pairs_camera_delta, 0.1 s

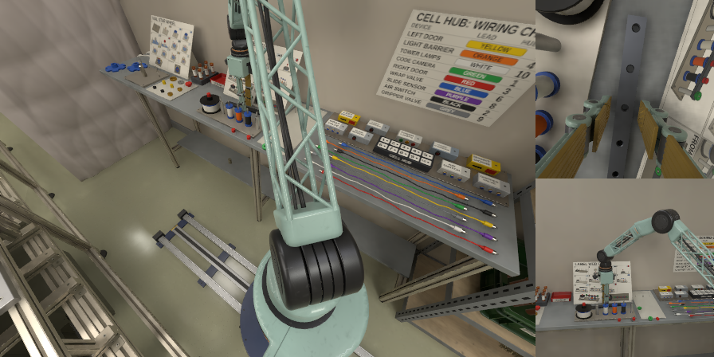R -117 -401 1076, 0 64 77, 47 -68 56, 42. Base. Camera 612, 0 -63 -77

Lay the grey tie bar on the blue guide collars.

position x=+0 y=+4 z=+5 rotation rx=+0.4 ry=+0.0 rz=+0.0 | base forward=+0 left=+0 turn_left=+0.0
